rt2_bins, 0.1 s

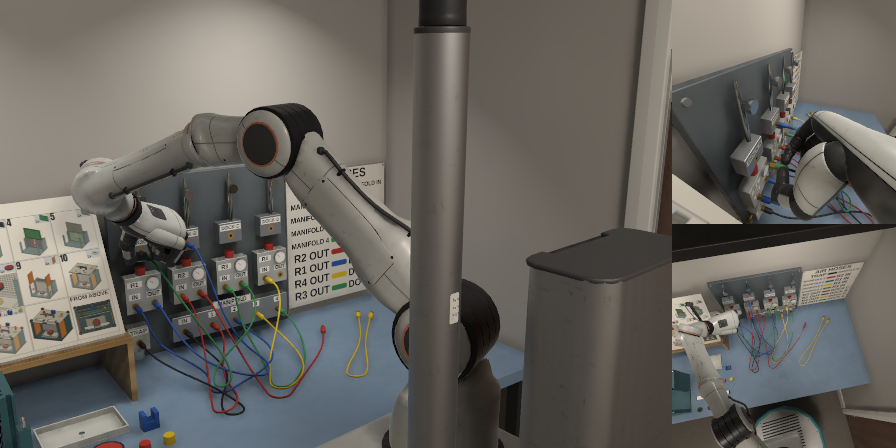R 834 78 254, 54 -4 -84, -7 -100 0, 0, tips 25 51 154, 26 78 157, 9 64 89, -15 61 79, -31 59 72. Base. Camera -507 652 689, 75 -61 -25, -63 -77 -1

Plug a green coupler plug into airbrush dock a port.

0 129 128 128 128 129 127 255 128 128 128 128 128 128 128 128 128 128 128 128 128 128 128 128 128 128
